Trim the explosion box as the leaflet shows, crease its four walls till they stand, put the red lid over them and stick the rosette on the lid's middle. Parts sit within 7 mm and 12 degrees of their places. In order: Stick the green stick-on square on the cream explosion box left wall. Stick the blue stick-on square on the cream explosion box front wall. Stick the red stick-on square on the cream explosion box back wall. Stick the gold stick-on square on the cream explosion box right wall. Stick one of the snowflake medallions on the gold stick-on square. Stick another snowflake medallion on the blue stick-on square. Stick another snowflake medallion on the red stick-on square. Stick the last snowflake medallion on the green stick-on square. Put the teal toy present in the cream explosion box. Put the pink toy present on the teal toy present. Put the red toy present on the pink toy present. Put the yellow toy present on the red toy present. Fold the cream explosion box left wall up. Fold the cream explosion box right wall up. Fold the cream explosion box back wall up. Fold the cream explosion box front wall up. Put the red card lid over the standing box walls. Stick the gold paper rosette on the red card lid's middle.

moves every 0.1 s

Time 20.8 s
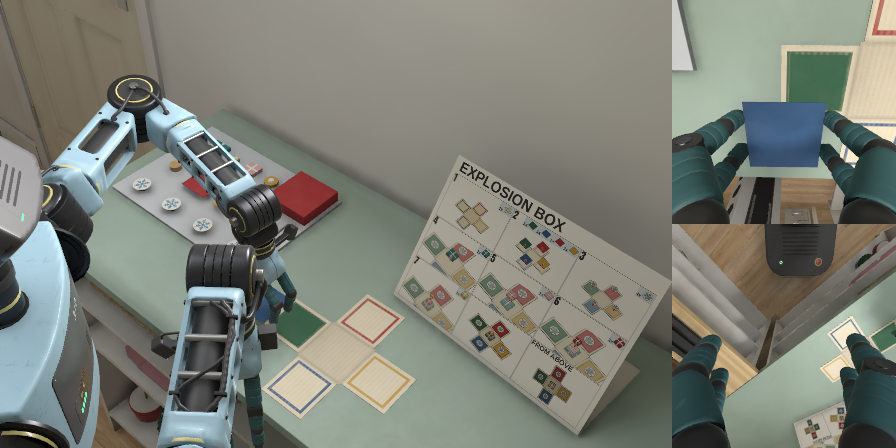C543 R467706392500600500486500599112t519434631i519566631m481566631r481434631e457665317 L467761477500600502575502434069t519543631i519457631m481457631r481543631e411692531

L531499435
L531500435e562489462
L530501436e558492456
L528504441e550497456
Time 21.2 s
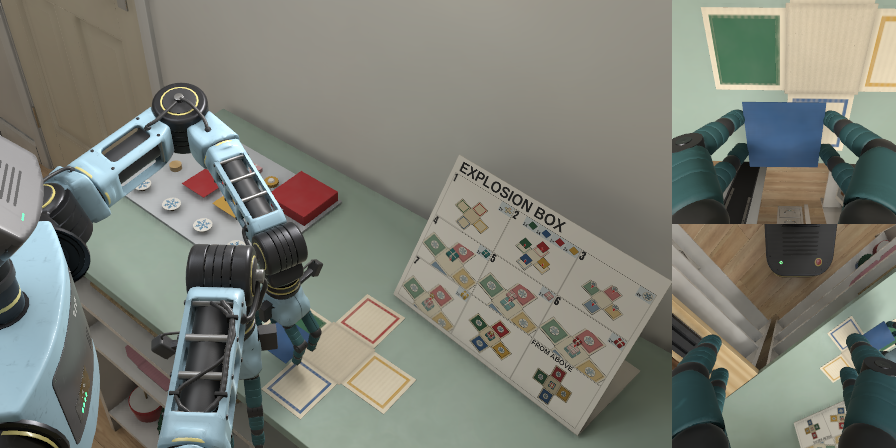C543 R467706391500600500486500599112t519434631i519566631m481566631r481434631e457664317 L478761456499600502575502434069t519543631i519457631m481457631r481543631e433688518

L520513455e537504464
L512520472
L505518487
L501510495
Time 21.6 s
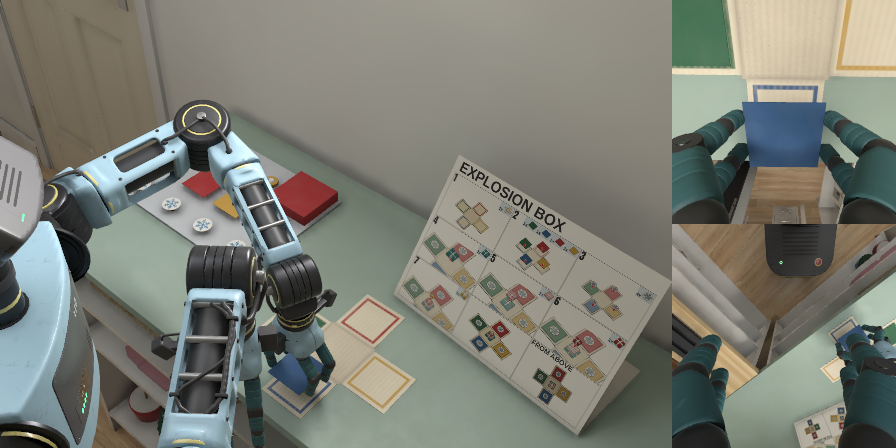C543 R467706391500600500486500599112t519434631i519566631m481566631r481434631e457664317 L482766446499600502575502434069t519543631i519457631m481457631r481543631e443690508

hold
hold
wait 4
L499500501
hold
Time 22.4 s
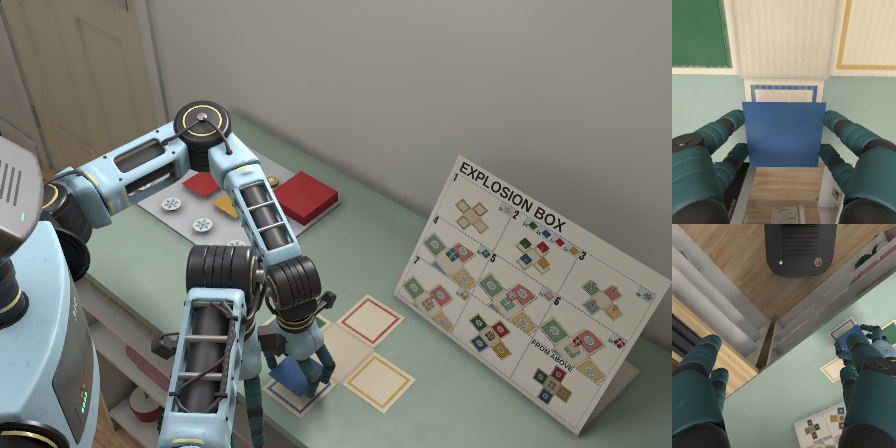C543 R467706391500600500486500599112t519434631i519566631m481566631r481434631e457664317 L482767446500600501575501434069t519543631i519457631m481457631r481543631e444690508

hold
hold
L500508501499500500500
L500517501
L500522502
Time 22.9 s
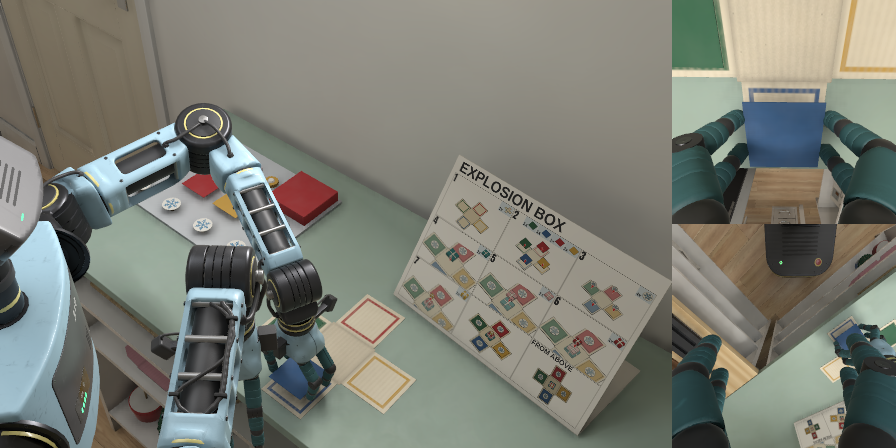C543 R467706391500600500486500599112t519434631i519566631m481566631r481434631e457664317 L483770446500600500575500434069t519543631i519457631m481457631r481543631e444692508

L499520501499501500500m500501500r500499500
L499513501t500499500i500501500
Lt500501500i500499500m500499500r500501500
Lt500504500i500496500m500496500r500504500
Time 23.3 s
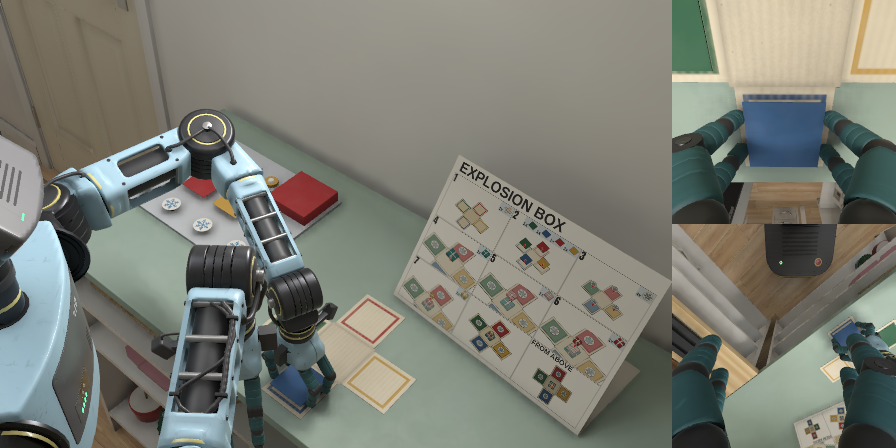C543 R467706391500600500486500599112t519434631i519566631m481566631r481434631e457664317 L483775447500600500574500433071t519543631i519456631m481456631r481543631e444694508

Lt500505500i500495500m500495500r500505500
Li500497500m500497500
Lm500498500r500502500
hold
L498499500
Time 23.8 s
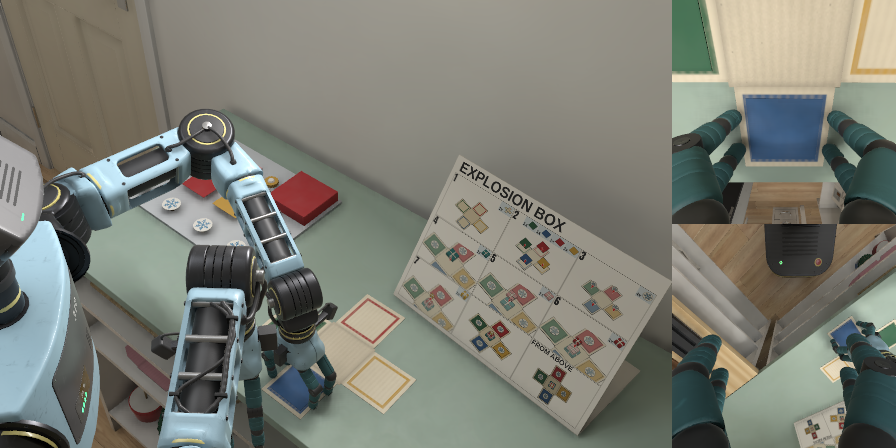C543 R467706391500600500486500599112t519434631i519566631m481566631r481434631e457664317 L483775447500600500574500433078t519548631i519453631m481453631r481547631e444694508

L493496504
L487495509
L487499509
L490505507
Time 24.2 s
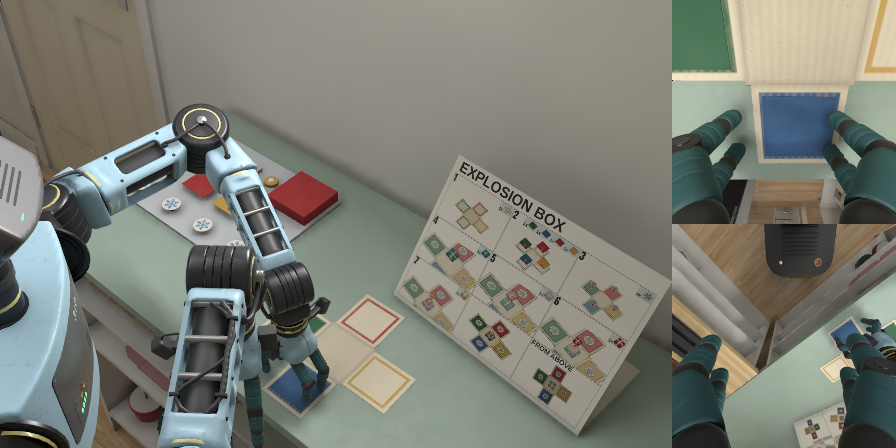C543 R467706391500600500486500599112t519434631i519566631m481566631r481434631e457664317 L479774449500600500574499433078t519548631i519453631m481453631r481547631e442694511

L494506503
hold
hold
hold
L499488501
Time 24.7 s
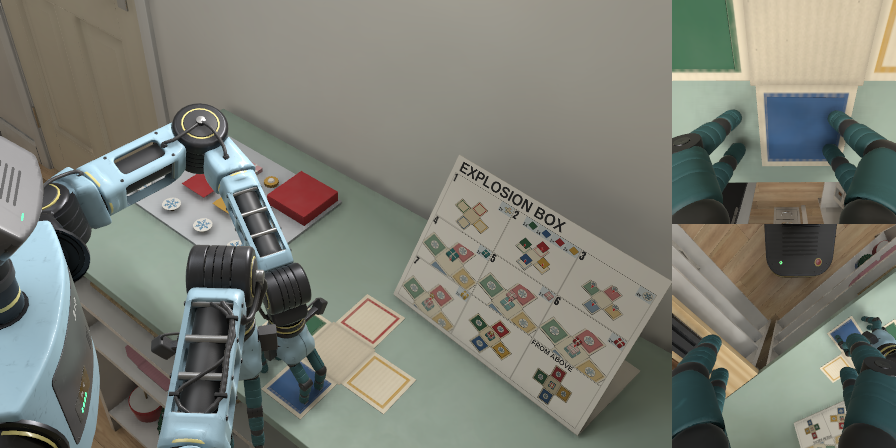C543 R467706391500600500486500599112t519434631i519566631m481566631r481434631e457664317 L478775450500600499574499433079t519548631i519453631m481453631r481548631e441694512

L498474503t500502501i500497500m500497500r500502501
L494462514r500502500
L488459527t500502500
L481470543
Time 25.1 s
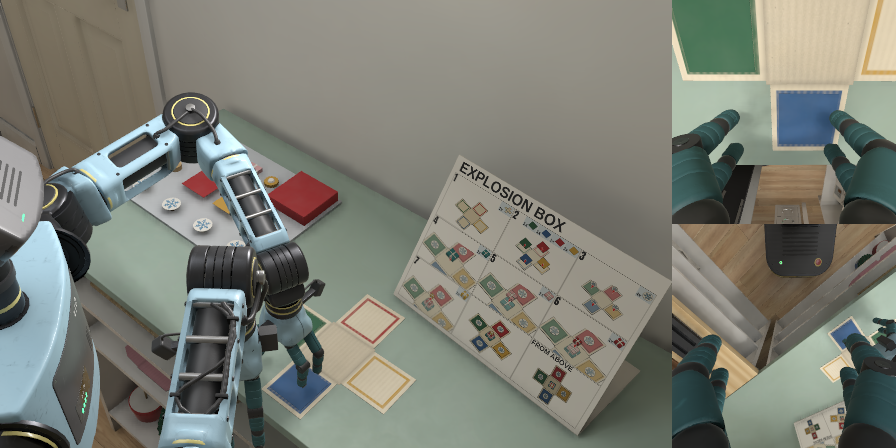C543 R467706391500600500486500599112t519434631i519566631m481566631r481434631e457664317 L477765454500600500574499433083t519550631i519451631m481450631r481549631e436690516

L477483553e452498534
L475494559e446503533
L474499561
L473500561
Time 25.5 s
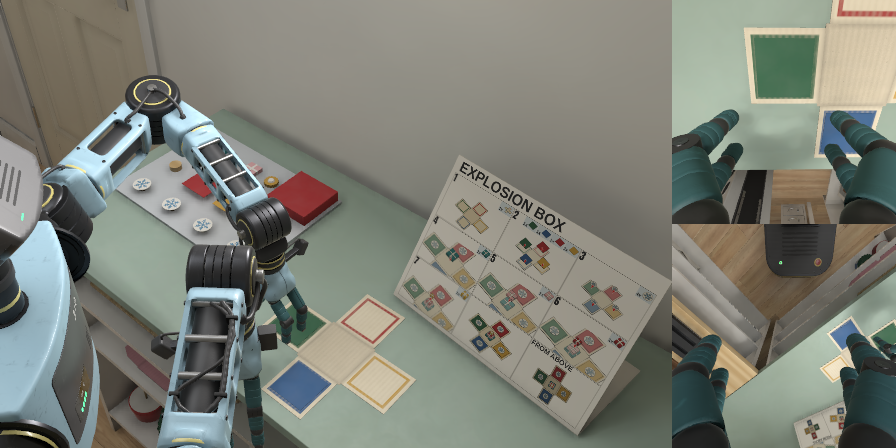C543 R467706392500600500486500599112t519434631i519566631m481566631r481434631e457665317 L470761473501600499574499433084t519550631i519450631m481450631r481550631e418691528

L473500561
L473500561
L474500561
L474500561
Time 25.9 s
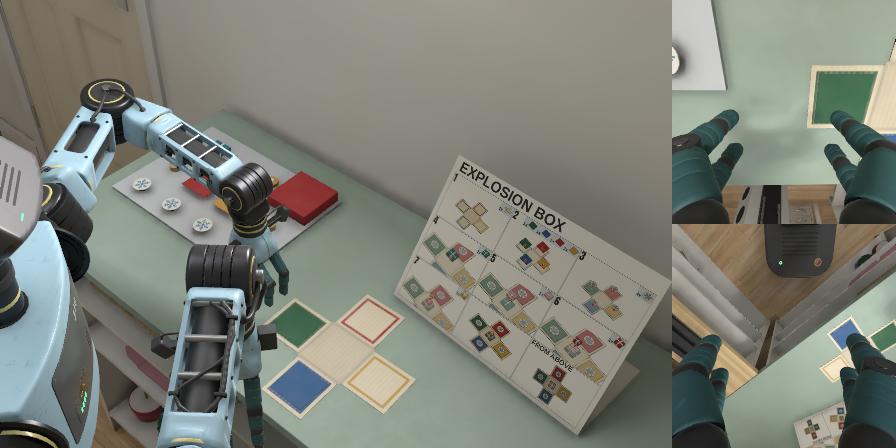C543 R467706392500600500486500599112t519434631i519566631m481566631r481434631e457665317 L461761494501600499574499433084t519550631i519450631m481450631r481550631e396697534

L474500561
L473500562
L473500562e456515493
L473500562e463516491
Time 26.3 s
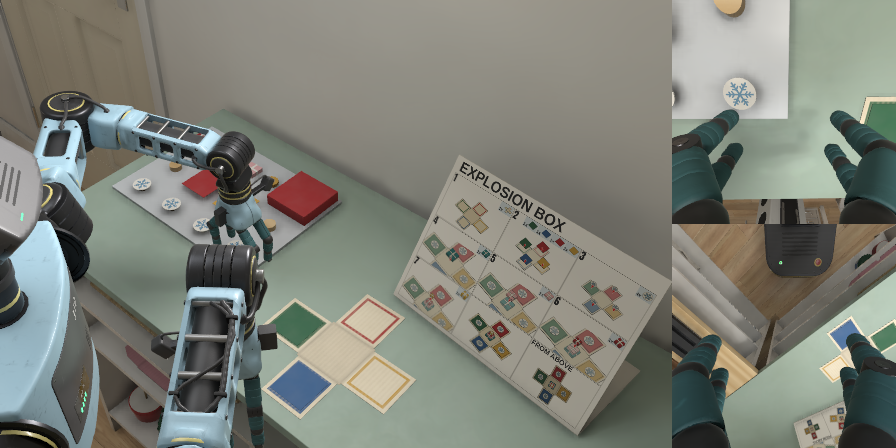C543 R467706392500600500486500599112t519434631i519566631m481566631r481434631e457665317 L453761516501600499574499433084t519550631i519450631m481450631r481550631e378703533

L473500561
L474500561
L473501561
L473500561
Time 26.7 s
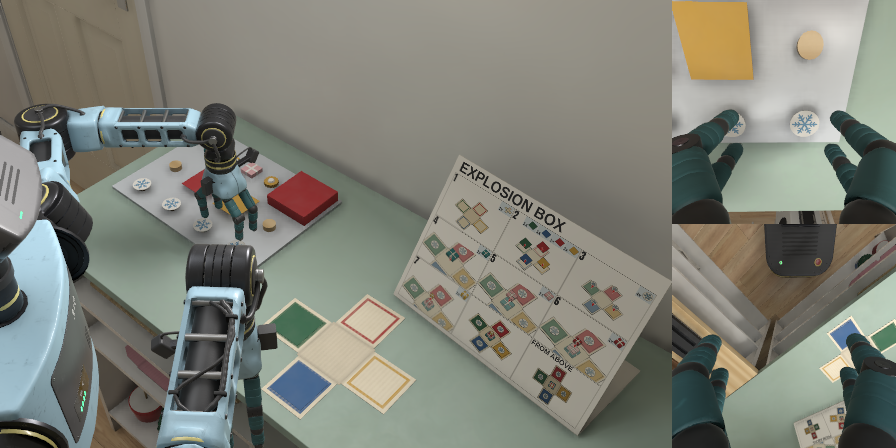C543 R467706392500600500486500599112t519434631i519566631m481566631r481434631e457664317 L444761537501600498574499433084t519550631i519450631m481450631r481550631e368707530

L473500561e491505496
L473499561e496505498
L473499561
L474499560
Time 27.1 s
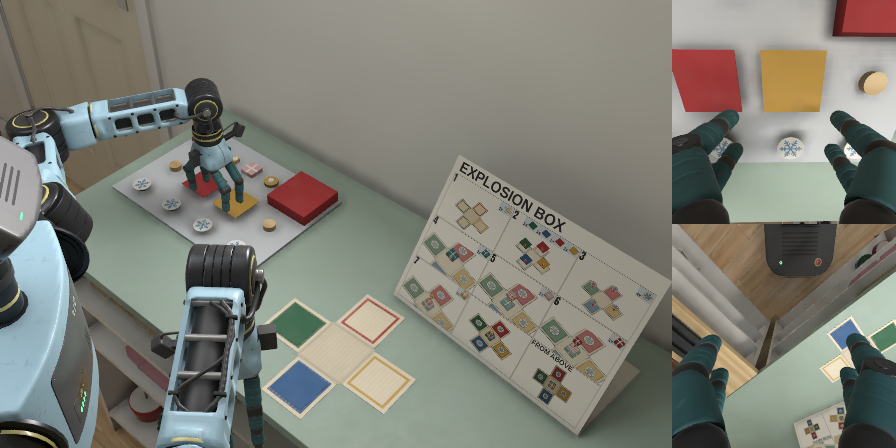C543 R467706392500600500486500599112t519434631i519566631m481566631r481434631e457665317 L436761558500600498574498433084t519550631i519450631m481450631r481550631e365708529

L475500557
L479499549
L483499538
L489499522
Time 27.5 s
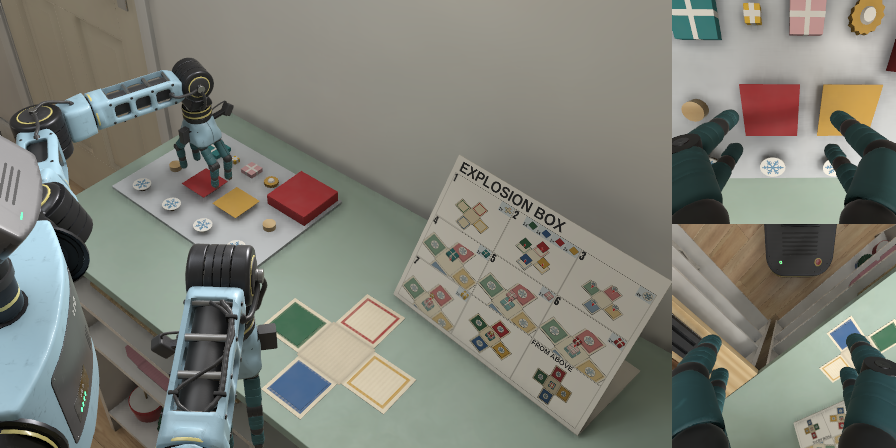C543 R467706392500600500486500599112t519434631i519566631m481566631r481434631e457665317 L429761576500600498574498433084t519550631i519450631m481450631r481550631e367706530

L494499510
hold
hold
hold
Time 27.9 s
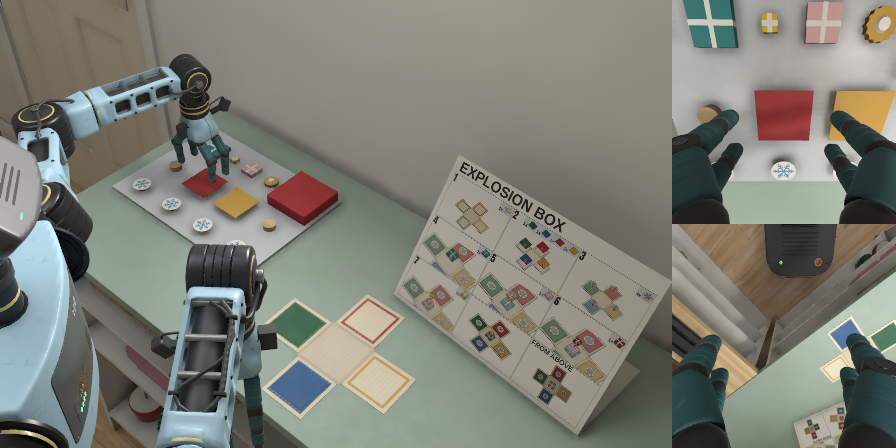C543 R467706392500600500486500599112t519434631i519566631m481566631r481434631e457665317 L427761579500600499574499433084t519550631i519450631m481450631r481550631e368706531

L499512499501499500500e501505500
L498524498
L498532498
L498530498501500500500
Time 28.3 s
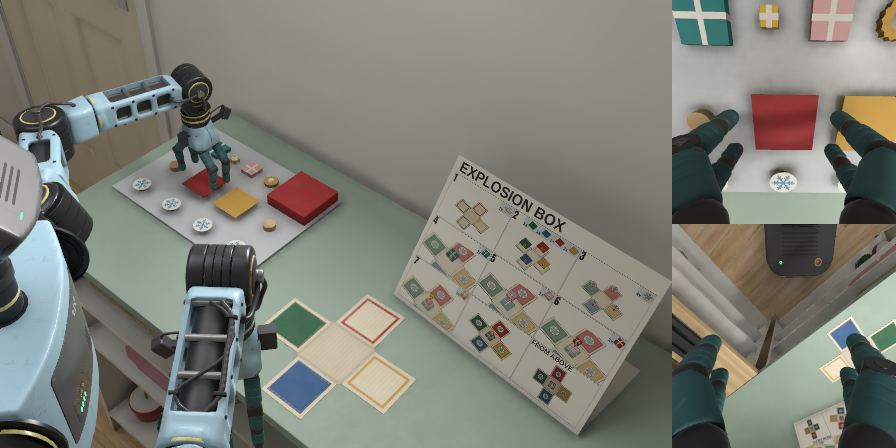C543 R467706392500600500486500599112t519434631i519566631m481566631r481434631e457665317 L427768578500600500575500434084t519550631i519450631m481450631r481550631e368707530

L499520498
hold
hold
L499499499t500495500i500505500m500505500r500495500
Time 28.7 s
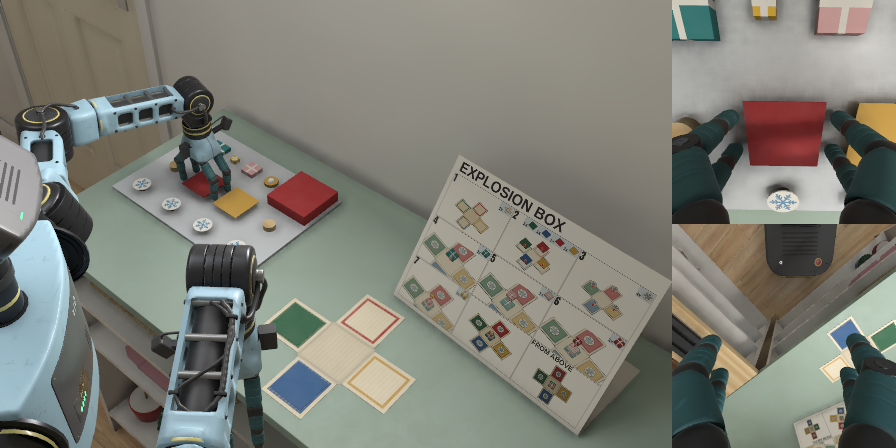C543 R467706392500600500486500599112t519434631i519566631m481566631r481434631e457665317 L427773578500600500575501434084t519550631i519450631m481450631r481550631e368707530

hold
Lt500495500r500495500
Lt500495500i500505500m500505500r500495500
Lt500495500i500505500m500505500r500495500
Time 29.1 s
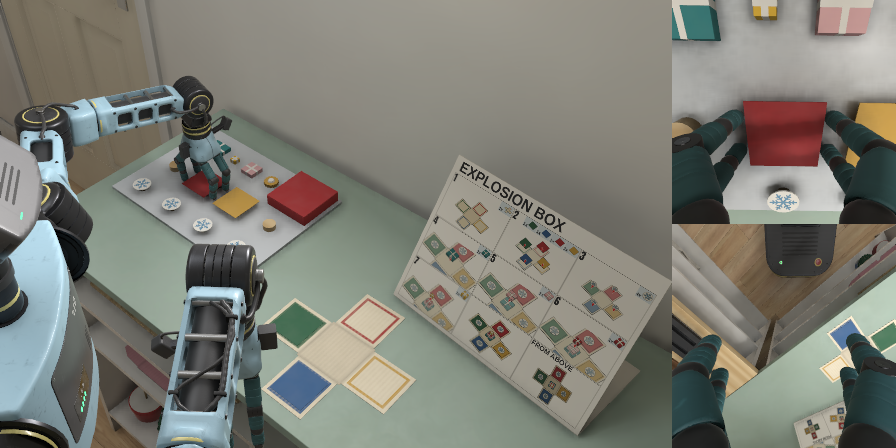C543 R467706392500600500486500599112t519434631i519566631m481566631r481434631e457665317 L427773578500600500575500434073t519545631i519455631m481455631r481545631e368707530

Lt500498500i500503500m500503500
Lt500498500i500503500m500503500r500496500
Lm500502500
Lr500497500
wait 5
L499498498
hold
hold
hold
hold
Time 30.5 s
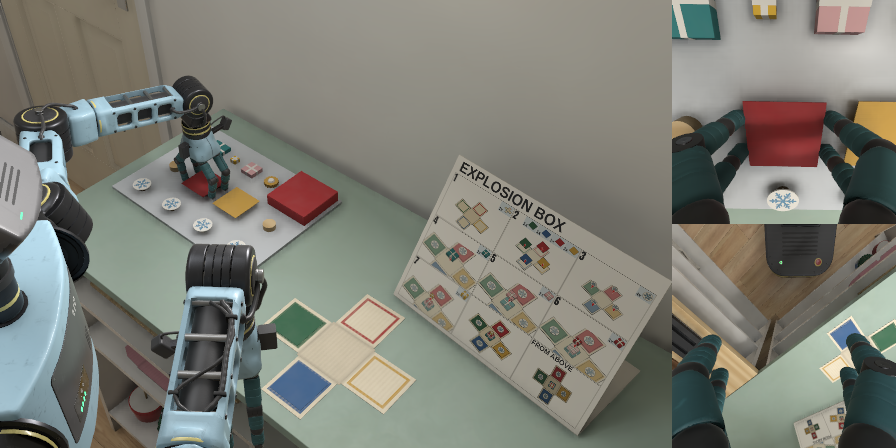C543 R467706392500600500486500599112t519434631i519566631m481566631r481434631e457665317 L427773578500600501575500434069t519543631i519457631m481457631r481543631e368707530

L499487499
L501476498
L509467489
L520467478
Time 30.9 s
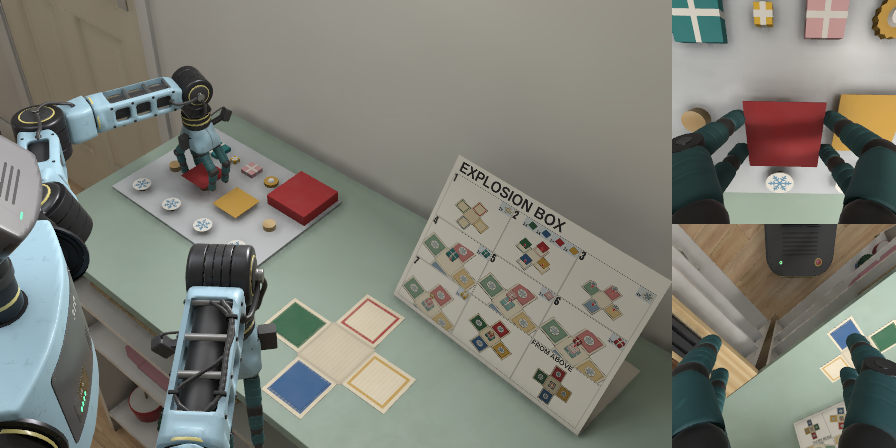C543 R467706392500600500486500599112t519434631i519566631m481566631r481434631e457665317 L429765576500600501575500434069t519543631i519457631m481457631r481543631e367707530

L532477464e508498503
L540488455e514498505
L545496450
L547498449
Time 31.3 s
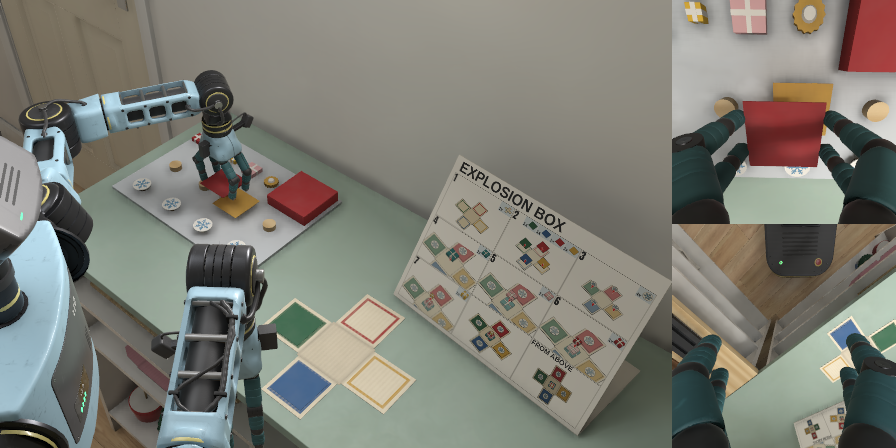C543 R467706392500600500486500599112t519434631i519566631m481566631r481434631e457665317 L443761561500600501575501434069t519543631i519457631m481457631r481543631e371706531

L547499448
L547499448
L547500447
L547500447
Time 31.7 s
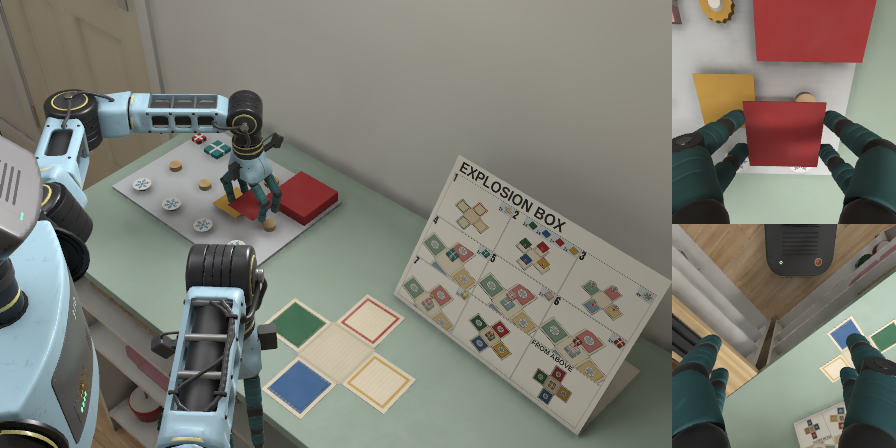C543 R467706392500600500486500599112t519434631i519566631m481566631r481434631e457665317 L459761544499600501575501434069t519543631i519457631m481457631r481543631e381701534

L547500447
L547499448
L547499448e550485496
L547499448e553483492
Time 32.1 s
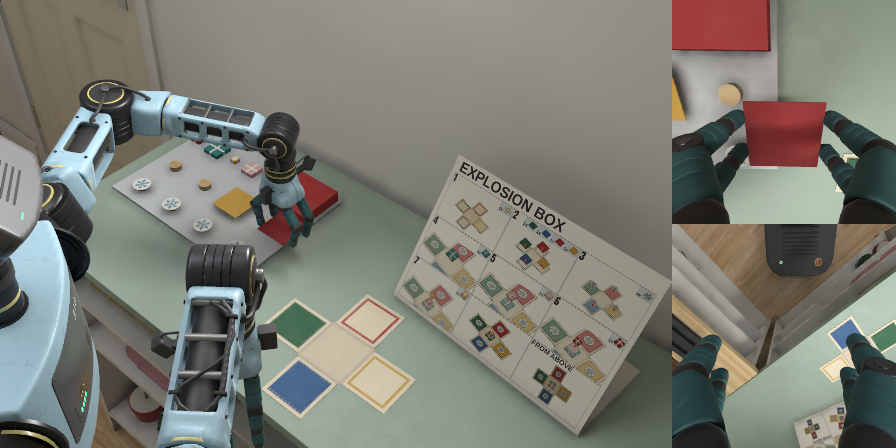C543 R467705392500600500486500599112t519434631i519566631m481566631r481434631e457664317 L475761526499600501575501434069t519543631i519457631m481457631r481543631e397697534

L547499448
L547499447
L548499447
L548499448
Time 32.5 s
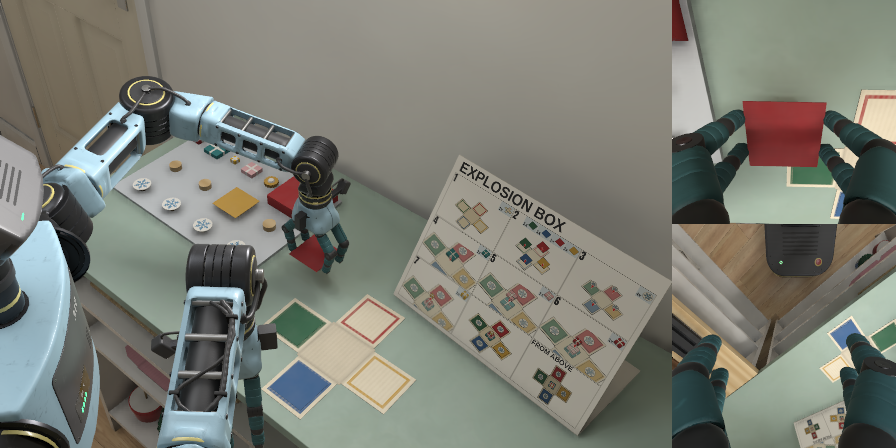C543 R467706392500600500486500599112t519434631i519566631m481566631r481434631e457664317 L491761508499600501575502434069t519543631i519457631m481457631r481543631e417692529

L548499448
L547500448
L546501448
L543505451e546502458
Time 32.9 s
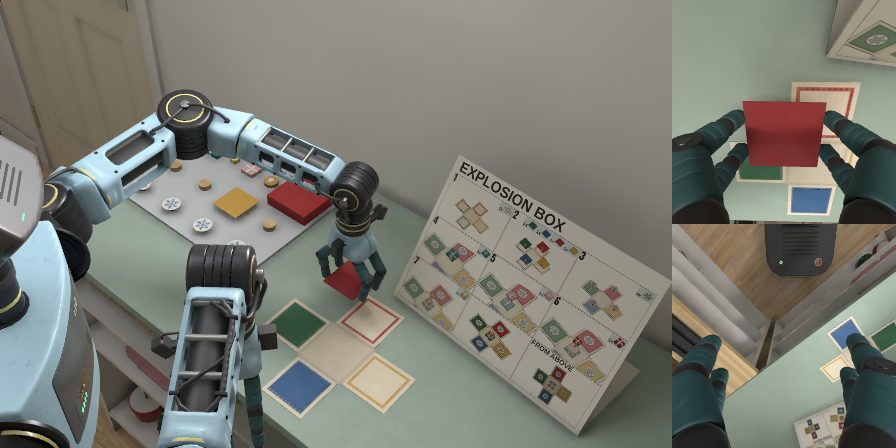C543 R467706392500600500486500599112t519434631i519566631m481566631r481434631e457664317 L507761491498600501575502434069t519543631i519457631m481457631r481543631e435691517

L533513463
L521519477
L509517490
hold
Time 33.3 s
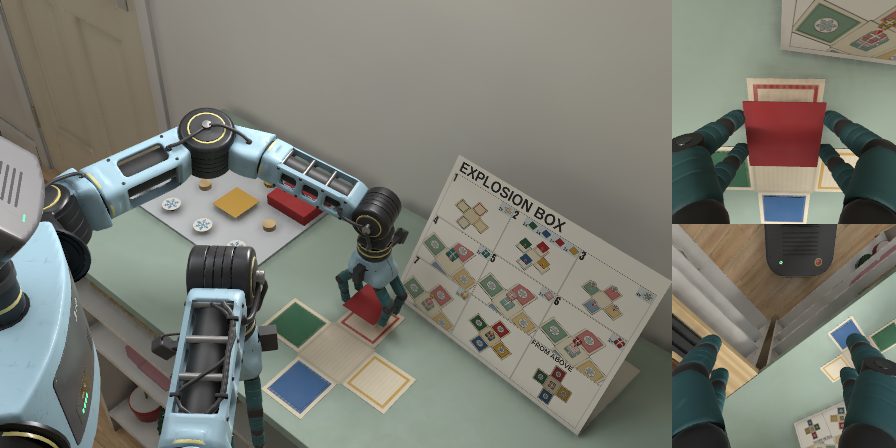C543 R467706391500600500486500599112t519434631i519566631m481566631r481434631e457665317 L514766483499600501575501434069t519543631i519457631m481457631r481543631e444694507

L500503499
hold
hold
L500508500500499499500
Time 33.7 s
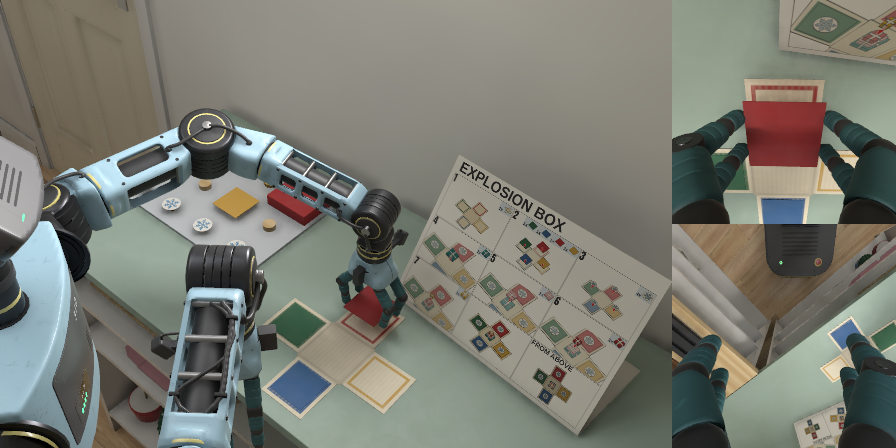C543 R467706391500600500486500599112t519434631i519566631m481566631r481434631e457665317 L515767482500600501575501434069t519543631i519457631m481457631r481543631e444694507

L500517500499499499500
L499522500
L499520500t500499500i500502500r500498500
L499513500i500501500m500501500r500499500
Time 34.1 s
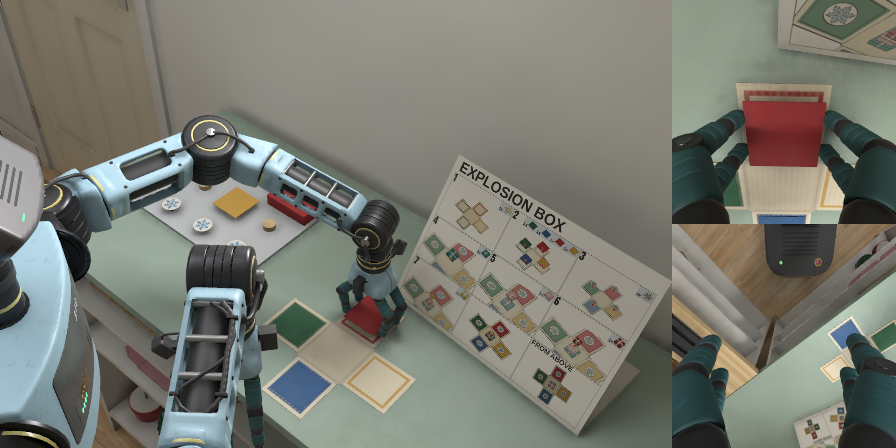C543 R467706392500600500486500599112t519434631i519566631m481566631r481434631e457665317 L515774483500600500576500434069t519543631i519457631m481457631r481543631e445697507

L499506500t500501500i500499500m500499500r500501500
Lt500504500i500496500m500496500r500504500
Lt500505500i500495500m500495500r500505500
Li500497500m500497500
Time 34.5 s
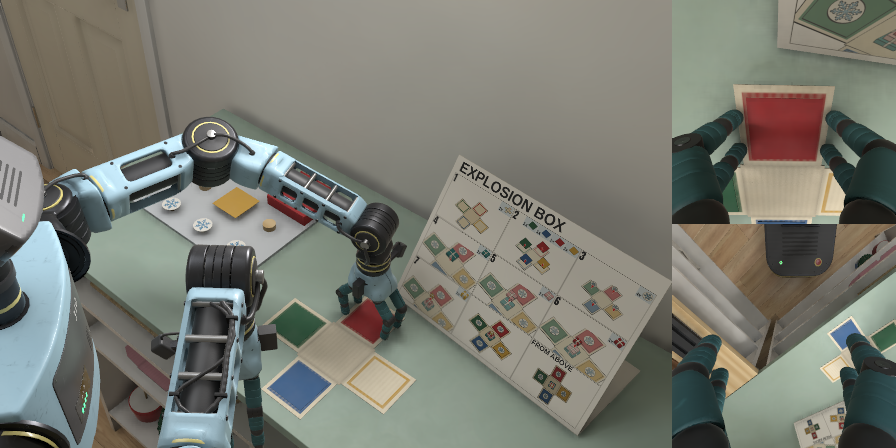C543 R467706391500600500486500599112t519434631i519566631m481566631r481434631e457665317 L515775483500600500576500434077t519547631i519454631m481453631r481546631e445698507

Li500498500
hold
L498499500
L493496504
L488494509
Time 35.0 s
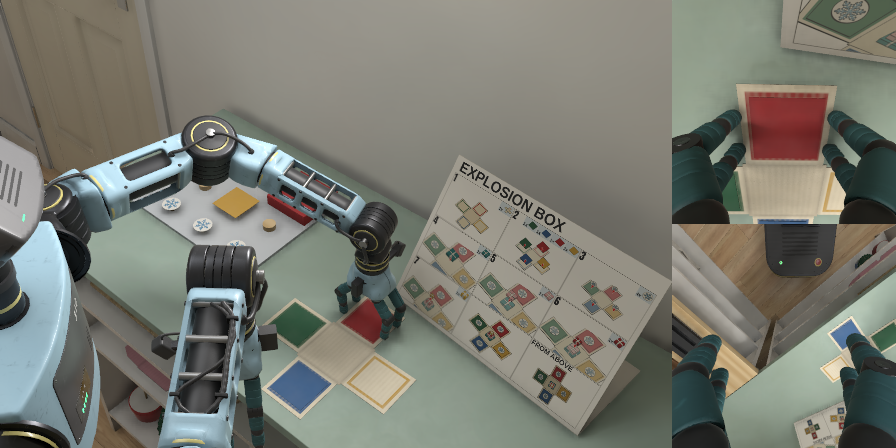C543 R467706391500600500486500599112t519434631i519566631m481566631r481434631e457665317 L514774483500600500576499435079t519548631i519453631m481453631r481548631e444698507

L487498509
L490504507
L495506503
L498504501
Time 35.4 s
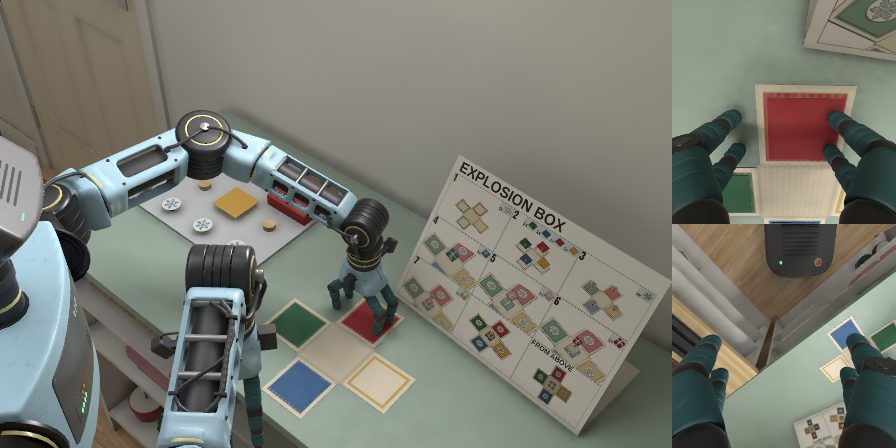C543 R467705392500600500486500599112t519434631i519566631m481566631r481434631e457665317 L511775486501600500576499434079t519548631i519453631m481453631r481548631e442697511

hold
hold
Lt500499500
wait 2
L498486500r500500501
L496472503t500502501i500497500m500497500r500502501
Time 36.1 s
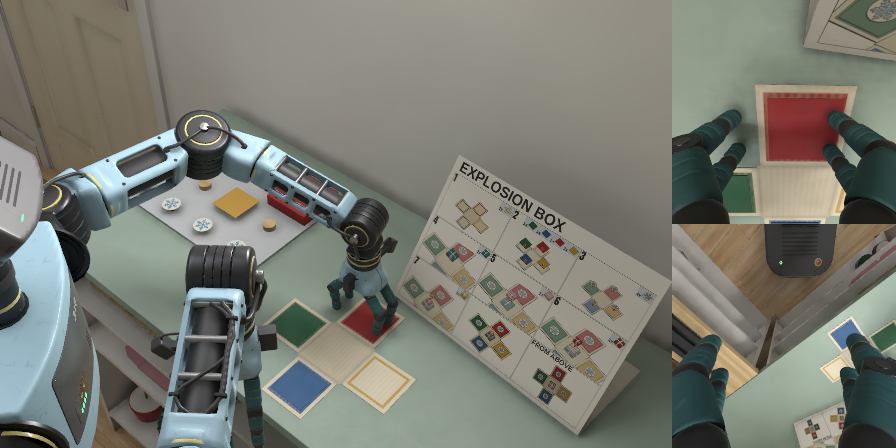C543 R467706391500600500486500599112t519434631i519566631m481566631r481434631e457665317 L511775486501600499575499434078t519548631i519453631m481453631r481548631e441697511

L487460513
L476460525t500502500r500502500
L465471538
L458485547
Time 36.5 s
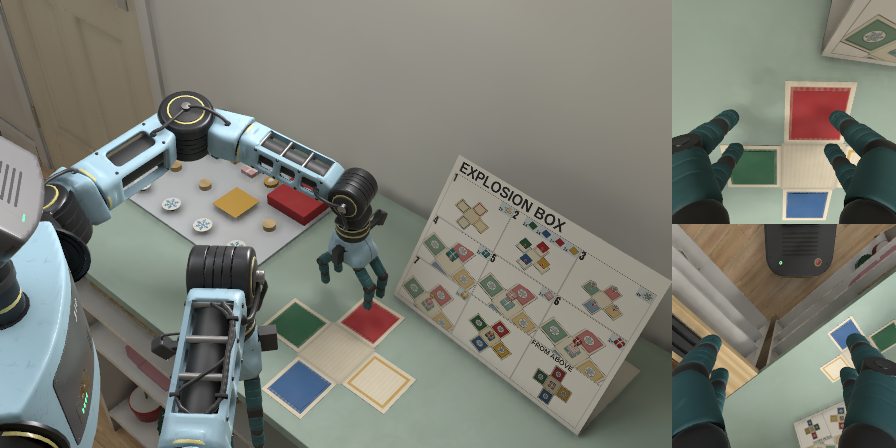C543 R467706391500600500486500599112t519434631i519566631m481566631r481434631e457665317 L505762493501600500576499434083t519550631i519450631m481451631r481550631e433692519

L454495552e453498530
L453499553
L453500552
L453500552
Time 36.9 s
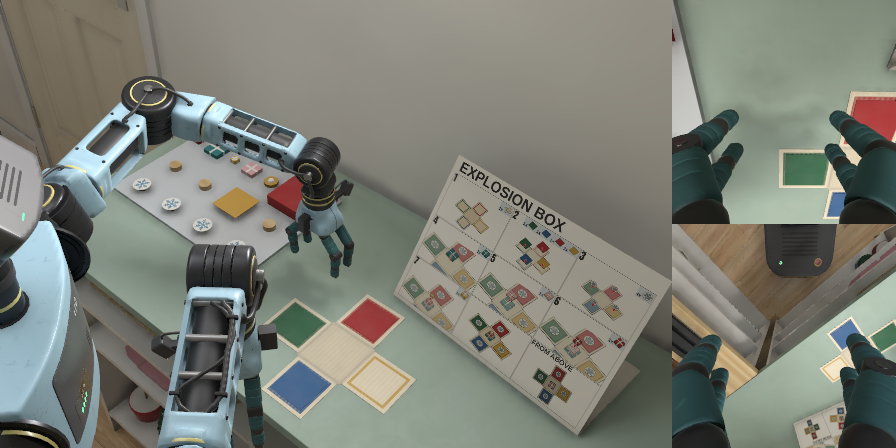C543 R467706392500600500486500599112t519434631i519566631m481566631r481434631e457665317 L490761511501600499576499434083t519550631i519450631m481450631r481550631e415692529

L452500553
L452500553
L452500553
L452500552
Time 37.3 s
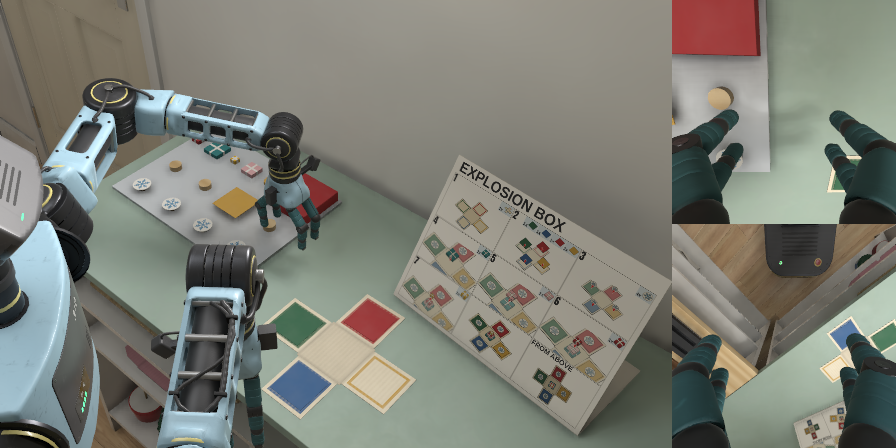C543 R467706392500600500486500599112t519434631i519566631m481566631r481434631e457665317 L474761530501600499575498434083t519550631i519450631m481450631r481550631e397697534

L452500552
L453500552
L453500552
L455500550
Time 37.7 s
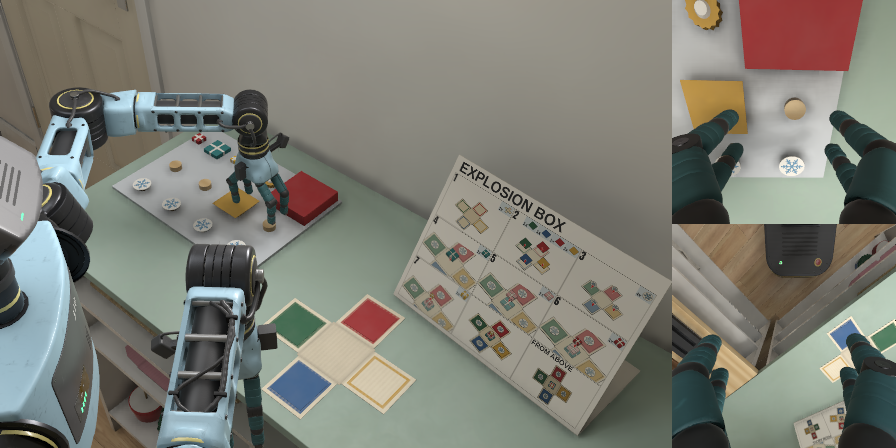C543 R467706392500600500486500599112t519434631i519566631m481566631r481434631e457665317 L458761548501600499575498434083t519550631i519450631m481450631r481550631e382701534

L461500543
L469499533
L481499520e492507497
Le497505499
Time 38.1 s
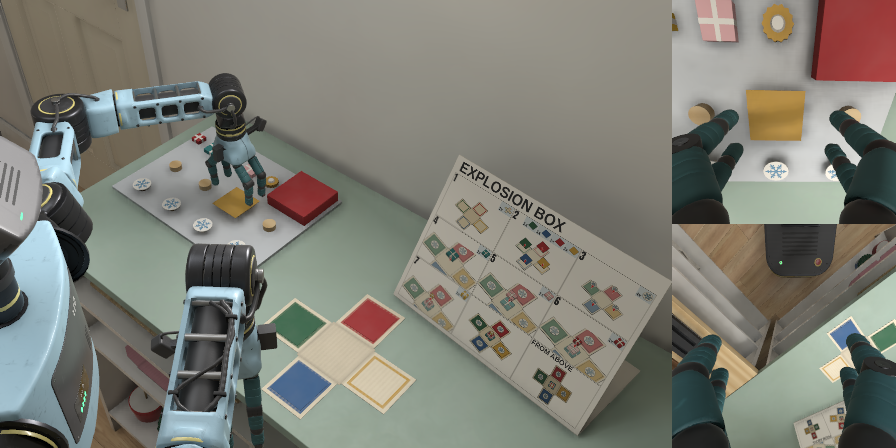C543 R467705392500600500486500599112t519434631i519566631m481566631r481434631e457665317 L447761561501600499575499434083t519550631i519450631m481450631r481550631e376703533

hold
hold
hold
L497512499
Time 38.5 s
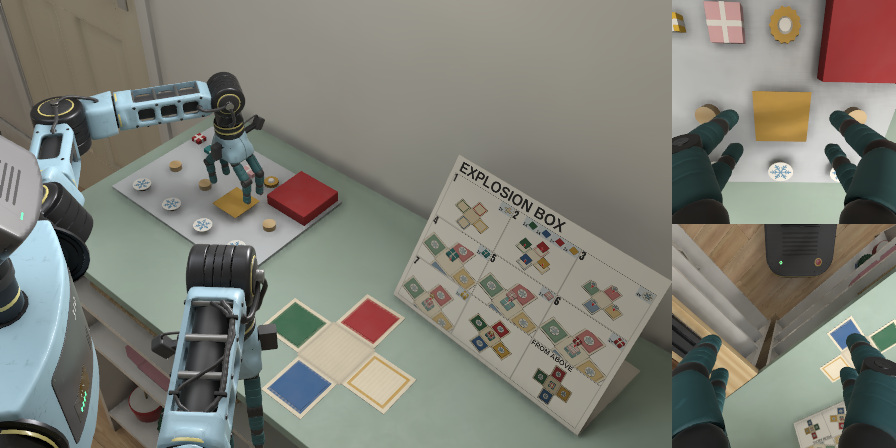C543 R467706392500600500486500599112t519434631i519566631m481566631r481434631e457665317 L447761562501600500575499434083t519550631i519450631m481450631r481550631e375704533

L496524499501501501500
L496532499
L497530499
L498520499
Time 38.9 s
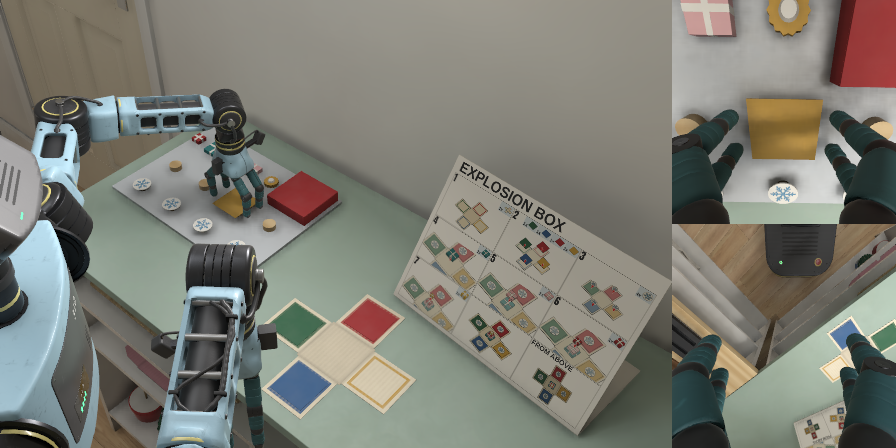C543 R467706392500600500486500599112t519434631i519566631m481566631r481434631e457665317 L446771562499600500575501434083t519550631i519450631m481450631r481550631e376704533

hold
hold
L499499498t500495500i500504500m500504500r500495500
Lr500491500
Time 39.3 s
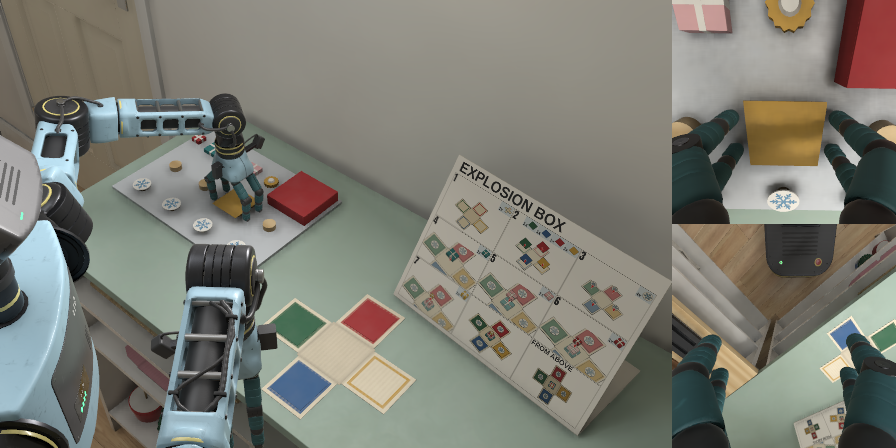C543 R467706392500600500486500599112t519434631i519566631m481566631r481434631e457665317 L446773561500600500575500434080t519548631i519451631m481452631r481548631e376704533

Lt500495500i500504500m500505500r500496500
Lt500495500i500504500m500505500r500496500
Lt500496500i500505500m500505500r500497500
L499499499m500504500
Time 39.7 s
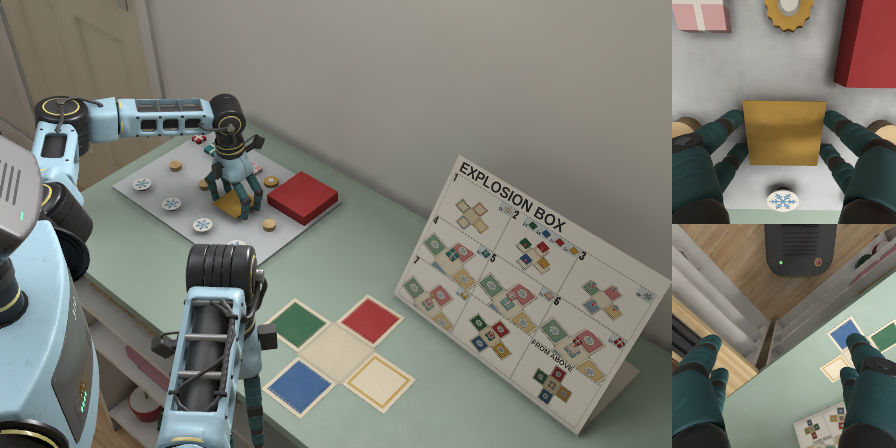C543 R467706392500600500486500599112t519434631i519566631m481566631r481434631e457665317 L446773561500600500575500434070t519543631i519456631m481457631r481543631e376704533

hold
hold
Li500501500
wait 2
L499488499
L500477498
L506467489
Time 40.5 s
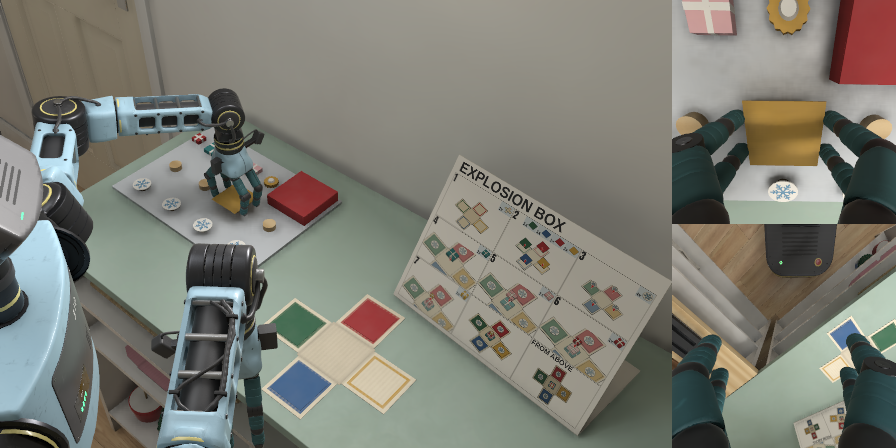C543 R467706392500600500486500599112t519434631i519566631m481566631r481434631e457665317 L446768561500600500575500434070t519543631i519457631m481457631r481543631e375704533

L513466478
L523475463
L530487452
L534496446
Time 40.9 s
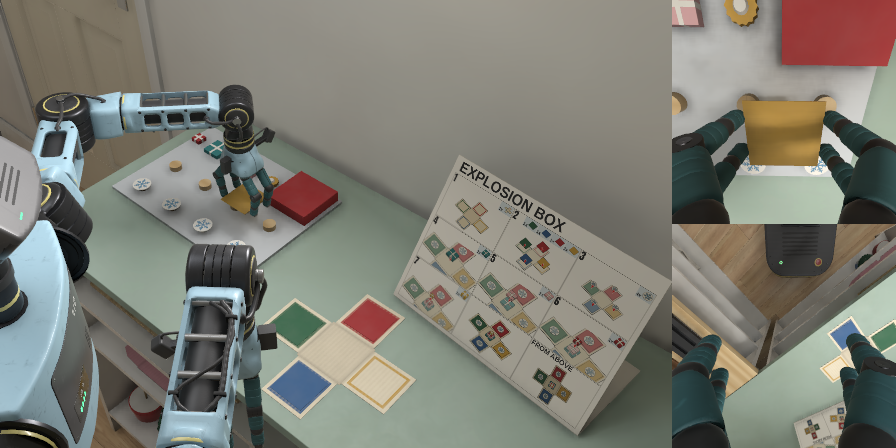C543 R467706392500600500486500599112t519434631i519566631m481566631r481434631e457665317 L454761549500600501575501434070t519543631i519457631m481457631r481543631e378702533

L535499443
L535499443
L535499443
L535499443
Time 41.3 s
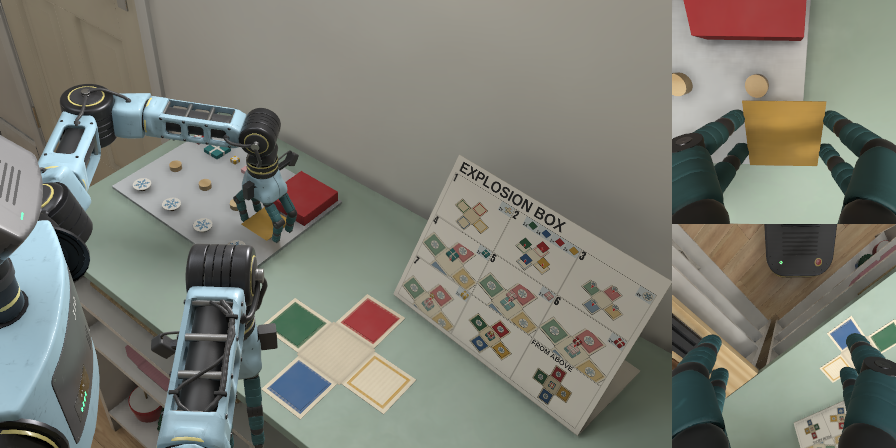C543 R467706392500600500486500599112t519434631i519566631m481566631r481434631e457664317 L466761529499600501575501434070t519543631i519457631m481457631r481543631e389699535

L535499442e543486497
L535499442e547484494
L535499443e548483491
L535499443
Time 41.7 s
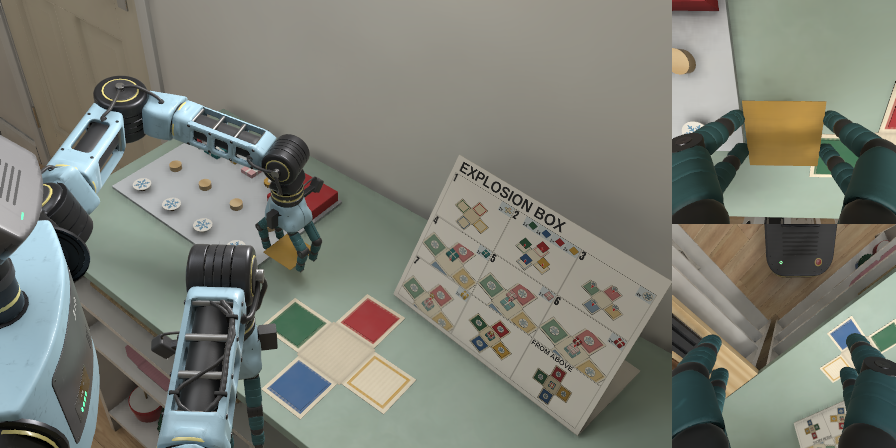C543 R467706392500600500486500599112t519434631i519566631m481566631r481434631e457664317 L478761510499600501575501434070t519543631i519457631m481457631r481543631e404694533

L535499443
L536499443
L536499443
L536500443
